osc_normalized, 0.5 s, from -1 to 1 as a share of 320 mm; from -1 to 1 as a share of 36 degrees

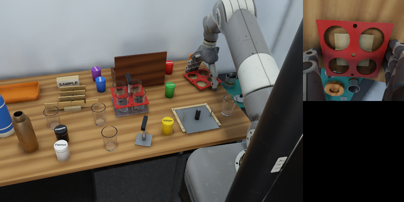R 758 -128 28, 0 0 -100, 95 32 0, 152, tips 0 -90 177, 30 89 178, 0 88 178, -30 89 178. Base. Camera -257 376 761, 75 -18 -64, -20 -98 4

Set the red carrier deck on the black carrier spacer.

[0.000, 0.000, 0.000, 0.000, 0.000, 0.000, -0.93, 0.000, -0.018, -0.002, 0.000, 0.011, -0.001, 0.000, 0.002, -0.002, 0.000, 0.003, -0.001, 0.000, 0.000, 0.000]
